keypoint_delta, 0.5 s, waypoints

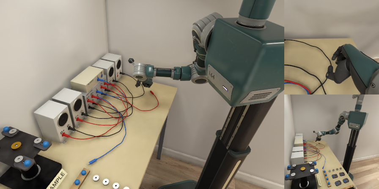R 22 700 1023, -30 92 25, 77 8 64, 10, tips 18 29 107, 17 65 108, 6 43 74, -10 40 66, -21 39 60. Base. Camera 776, 3 60 80, 100 -4 0

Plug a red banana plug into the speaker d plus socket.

R567556502522502530529497522t500499500i500500500m500500500r500500500l500499499
